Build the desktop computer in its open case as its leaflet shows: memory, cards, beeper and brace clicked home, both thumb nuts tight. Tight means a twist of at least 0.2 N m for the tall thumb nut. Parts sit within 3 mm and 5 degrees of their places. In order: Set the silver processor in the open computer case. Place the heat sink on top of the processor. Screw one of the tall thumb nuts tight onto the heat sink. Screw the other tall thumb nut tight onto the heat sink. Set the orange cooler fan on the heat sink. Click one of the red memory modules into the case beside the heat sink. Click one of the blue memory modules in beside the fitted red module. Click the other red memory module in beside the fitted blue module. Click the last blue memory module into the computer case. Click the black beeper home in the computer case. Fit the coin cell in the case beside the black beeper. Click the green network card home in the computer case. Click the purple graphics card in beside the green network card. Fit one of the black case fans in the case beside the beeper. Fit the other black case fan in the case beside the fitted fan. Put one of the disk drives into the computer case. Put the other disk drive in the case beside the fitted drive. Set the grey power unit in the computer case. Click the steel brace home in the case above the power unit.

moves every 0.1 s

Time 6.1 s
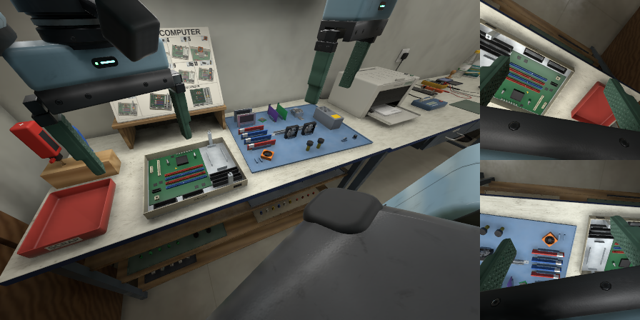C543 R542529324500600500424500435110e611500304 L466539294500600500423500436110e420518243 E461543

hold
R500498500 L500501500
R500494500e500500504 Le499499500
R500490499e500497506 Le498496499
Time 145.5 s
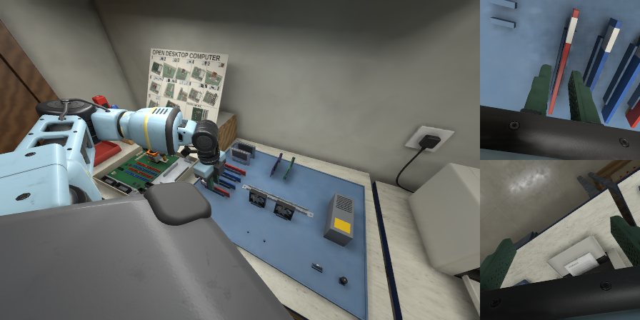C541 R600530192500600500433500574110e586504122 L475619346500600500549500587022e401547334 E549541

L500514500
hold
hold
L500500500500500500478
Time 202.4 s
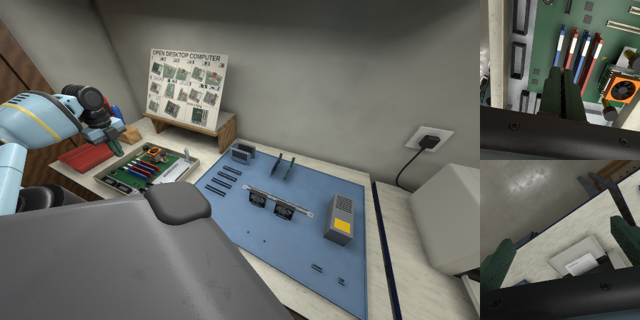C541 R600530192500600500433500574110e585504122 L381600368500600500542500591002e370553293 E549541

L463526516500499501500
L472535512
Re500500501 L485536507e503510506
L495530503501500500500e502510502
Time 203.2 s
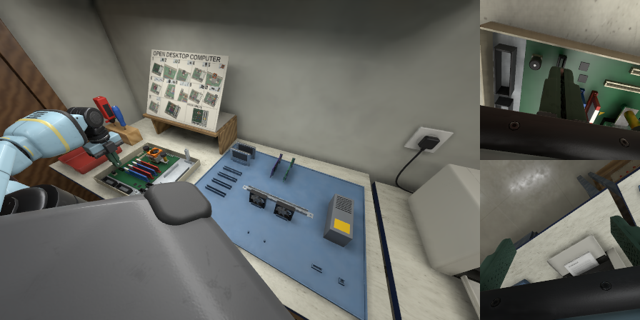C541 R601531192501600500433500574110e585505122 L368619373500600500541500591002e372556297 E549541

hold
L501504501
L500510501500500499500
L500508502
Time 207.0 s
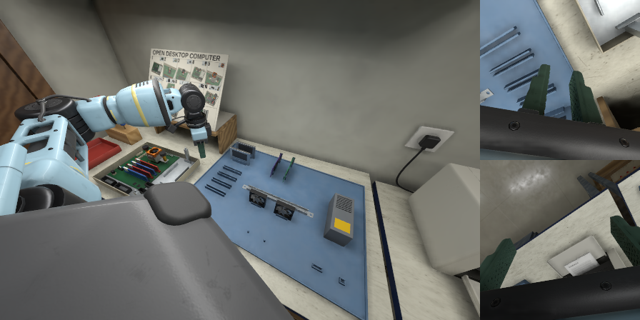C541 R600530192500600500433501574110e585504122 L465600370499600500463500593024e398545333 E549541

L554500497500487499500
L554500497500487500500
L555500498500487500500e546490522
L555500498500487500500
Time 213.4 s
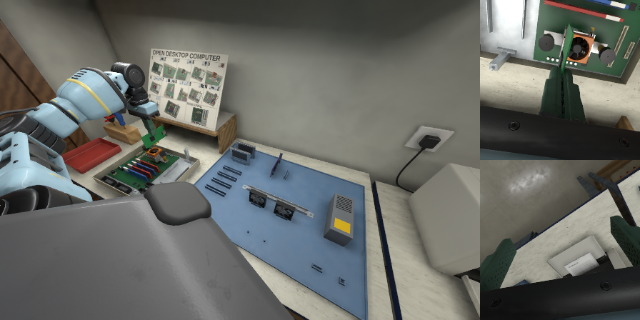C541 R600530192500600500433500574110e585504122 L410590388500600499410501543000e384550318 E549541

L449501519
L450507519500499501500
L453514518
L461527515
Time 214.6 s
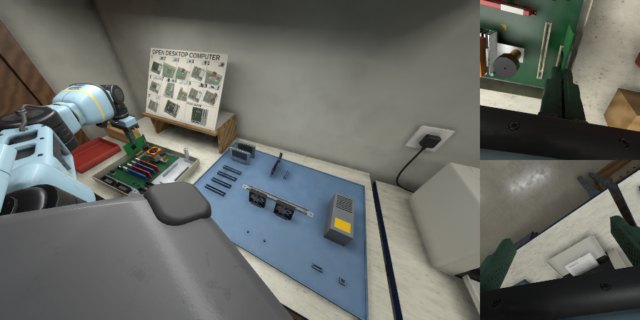C541 R600530192500600500433501574110e585504122 L376609400499600499409500542000e389549324 E549541

L499511501
L499510501
L501506500
L500504500
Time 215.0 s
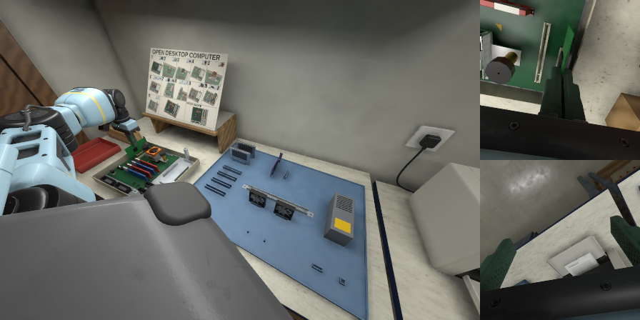C541 R600530192500600500433501574110e585504122 L376613400500600500409500541000e389549324 E549541

L500504500
L500504500
L500505500
hold
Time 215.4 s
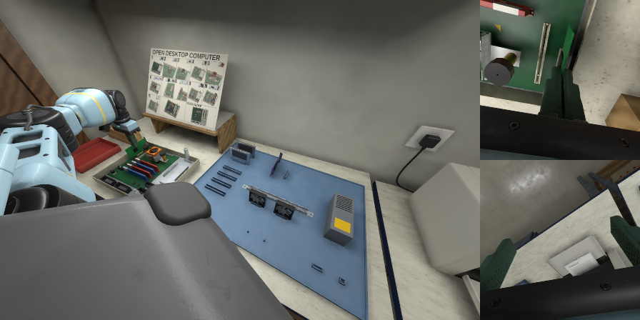C541 R600530192500600500433500574110e585504122 L376613400500600500409500541000e389549325 E549541

hold
hold
L500501500
L500498500
hold
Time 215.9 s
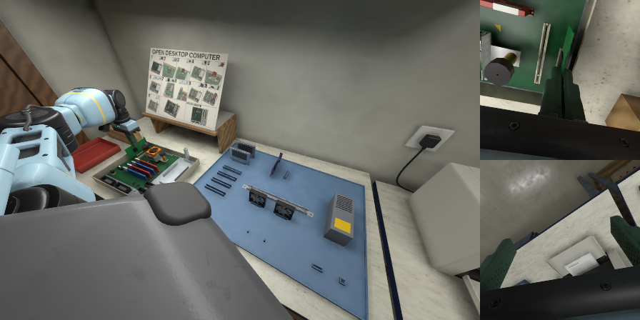C541 R600530192500600500433501574110e585504122 L376613400500600500409500541000e389549324 E549541

hold
hold
L500498500500500500514
L500498500500500500508
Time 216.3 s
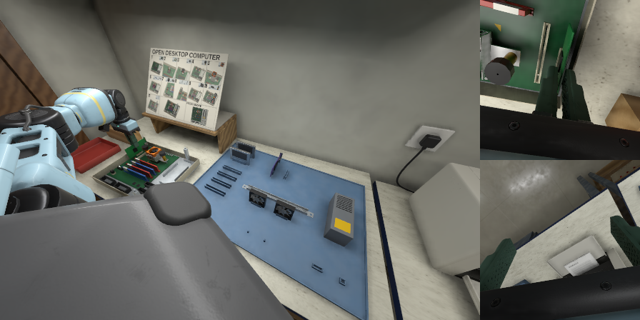C541 R600530192500600500433501574110e585504122 L376613400500600500409500541014e389549324 E549541

hold
hold
hold
hold
L500491500
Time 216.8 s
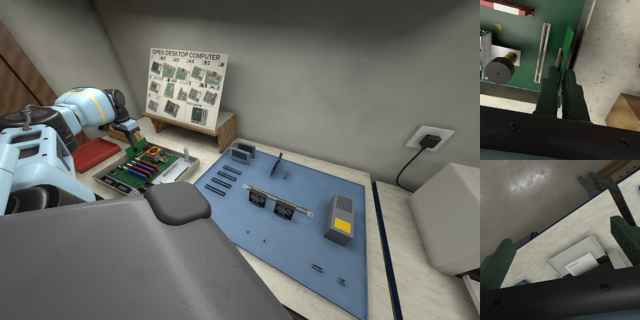C541 R600530192500600500433501574110e585504122 L376612400500600500409500541007e389549324 E549541

L500476500
L510471497
L529476493
L543484489e491505489
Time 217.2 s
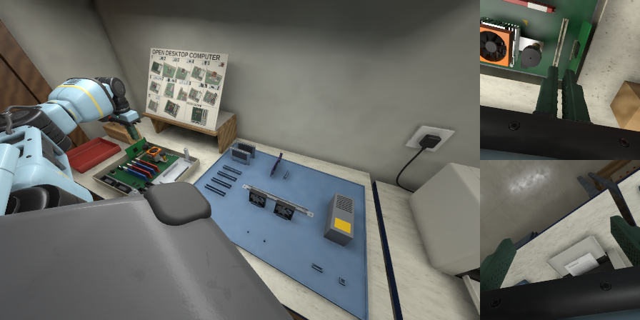C541 R600530192500600500433501574110e585504122 L385601398500600500409500541007e387548322 E549541

L550493488
L553498488500501500517
L555501487
L554501487499501499500
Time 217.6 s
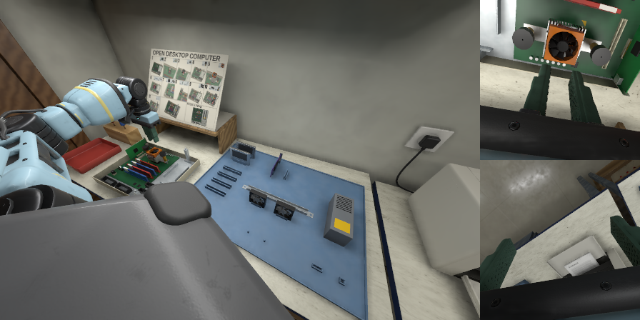C541 R600531192500600500433500574110e585504122 L408601393499600500409499542024e385550320 E549541

L555501487
L554500487
L555500487500501500500e512499512
L555501487
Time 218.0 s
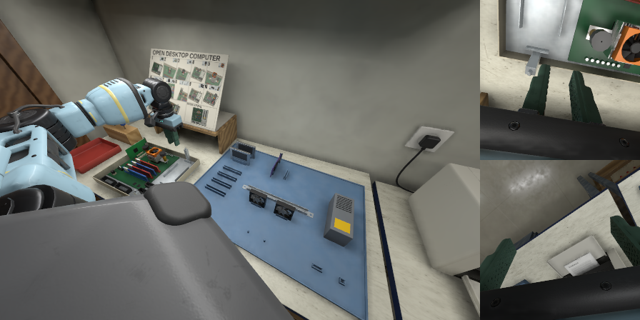C541 R600530192500600500433501574110e585504122 L432601388499600500410499543024e388549323 E549541

L555500488500501499500
L553500489499501499500
L554500489
L554501490500501500500
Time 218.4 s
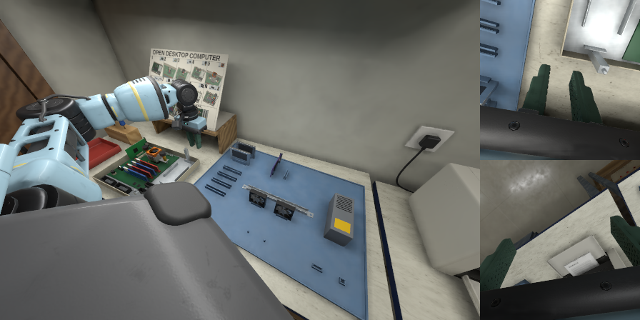C541 R600530192501600500433501574110e585504122 L456601383500600500410500544024e397546331 E549541

L554500491
L555500492500501499500
L555500493e536490520
L554500493500501500500e539489519
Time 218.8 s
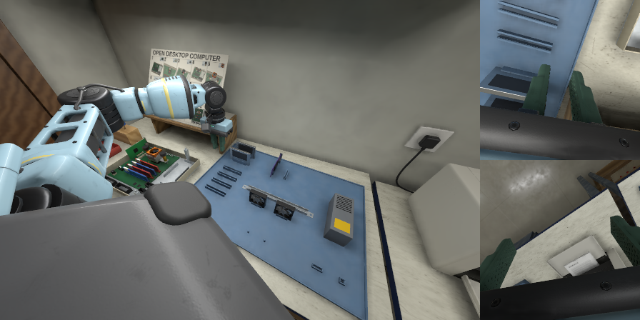C541 R600531192501600500433501574110e585504122 L478601380500600500411500545024e412543341 E549541

L554500494500501500500e542490517
L554500494
L554500493500501499500
L555500493
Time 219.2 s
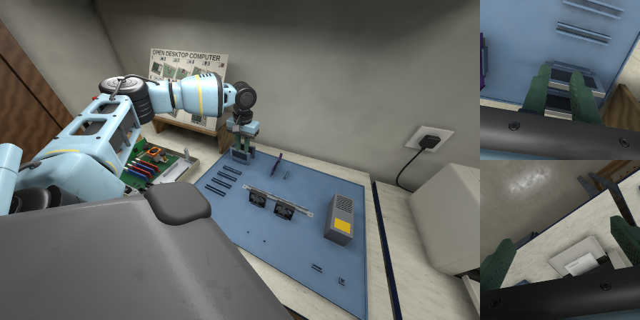C541 R600530192500600500433501574110e585504122 L502601377500600500411500546024e431539347 E549541

L555500494500501500500
L555501493e550496502
L555502493500501499500e551497499
L548506494e547501497
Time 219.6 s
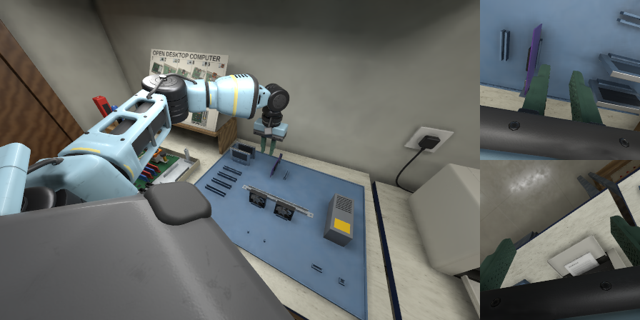C541 R600531192500600500433501574110e585504122 L529602374500600499412500547024e454538349 E549541

L537511496500501500500
L524509498
L510504499
hold
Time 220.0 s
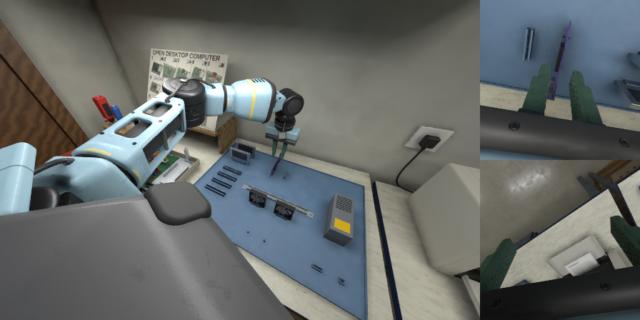C541 R600530192500600500433501574110e585504122 L537604374500600499412500548024e466540347 E549541

hold
hold
hold
L499511501
L497522501
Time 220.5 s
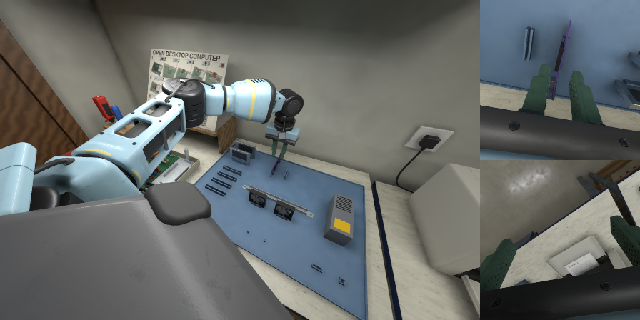C541 R600530192500600500433500574110e585504122 L537605374500600500412500548024e466541347 E549541

L497523501
L500517501
L501510500
hold
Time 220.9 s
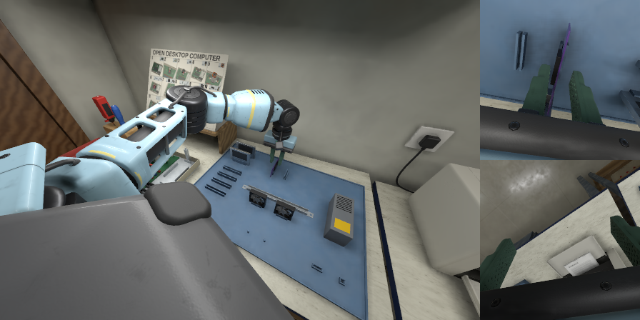C541 R600530192500600500433500574110e585504122 L537614374500600500412500548024e466544347 E549541

hold
L499500500501501500476
hold
L500500500500500500500
